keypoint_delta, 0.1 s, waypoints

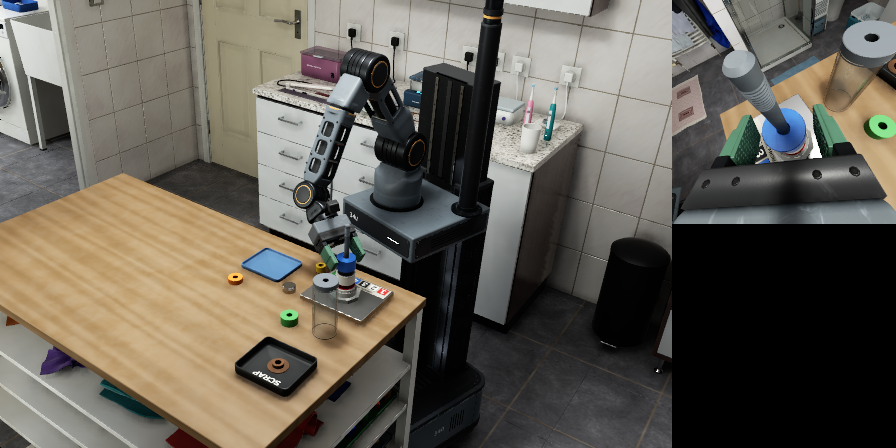R 48 879 1398, 47 50 -73, -85 1 -53, 66. Base. Camera 1001, 1 49 87, 100 -3 0

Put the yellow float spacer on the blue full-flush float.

R497500508498500498497500500 B500500500
